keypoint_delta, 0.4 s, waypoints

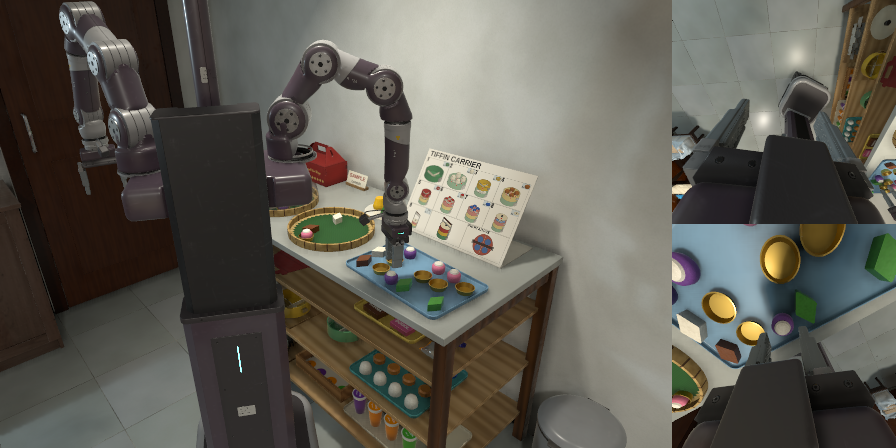R 148 708 1242, -1 100 0, 25 0 -97, 42. L -717 520 1405, 0 100 0, 90 0 44, 94. Base. Camera 790, -1 43 90, 100 3 0

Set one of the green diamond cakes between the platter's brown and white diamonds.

R590507384508501501492500498 L500500500
